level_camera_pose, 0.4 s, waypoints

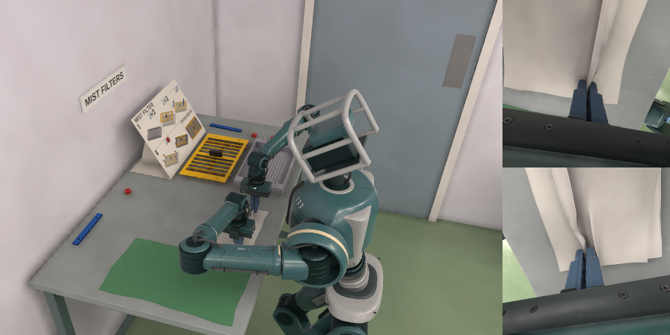R 35 1145 1371, -3 99 -10, -96 0 30, 3. L -21 1149 1179, 4 99 11, 95 0 -30, 3. Base. Camera 1171, 1 57 82, 100 -2 0
R509786593497599490404500530003 L495787545504599511595500470003 B500500500

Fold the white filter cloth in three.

R509786593496599490404500530040 L495787545504599511595500470040
